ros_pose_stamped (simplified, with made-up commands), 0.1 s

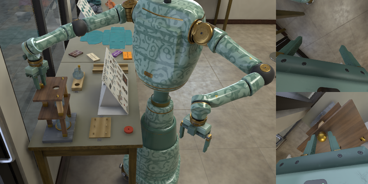R 606 -332 310, 0 1 -100, -96 -30 -1, 34. L 330 420 225, 0 0 -100, 0 100 0, 110. Base. Camera 1099 753 1051, -62 -53 -58, -67 74 3
right_pose: {position: {x: 0.6056, y: -0.3319, z: 0.3097}, orientation: {x: -0.805, y: 0.593, z: 0.000, w: 0.003}}
right_gripper: {position: 0.0338}
left_pose: {position: {x: 0.3305, y: 0.4203, z: 0.2252}, orientation: {x: 0.000, y: -1.000, z: 0.000, w: 0.000}}
left_gripper: {position: 0.1100}
base: {forward: 0.0000, left: 0.0000, turn_left: 0.000}

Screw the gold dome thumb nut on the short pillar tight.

right_pose: {position: {x: 0.6060, y: -0.3318, z: 0.3092}, orientation: {x: -0.907, y: 0.421, z: -0.003, w: 0.005}}
left_pose: {position: {x: 0.3305, y: 0.4205, z: 0.2252}, orientation: {x: 0.000, y: -1.000, z: 0.000, w: 0.000}}
base: {forward: 0.0000, left: -0.0001, turn_left: 0.000}
